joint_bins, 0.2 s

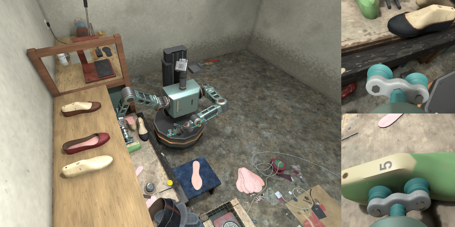R joints 164 40 -91 124 -71 -9 103, 283 -599 479, 80 4 -60, 5 -100 -1, 0. L joints 107 -7 82 87 22 -35 88, 354 -275 541, -46 -67 -58, -83 56 1, 40. Torso joints 123. Camera 1228 -645 1720, -65 29 -71, 41 91 -1

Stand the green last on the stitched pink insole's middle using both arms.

128 128 129 128 128 129 128 0 128 128 128 128 128 128 128 255 128
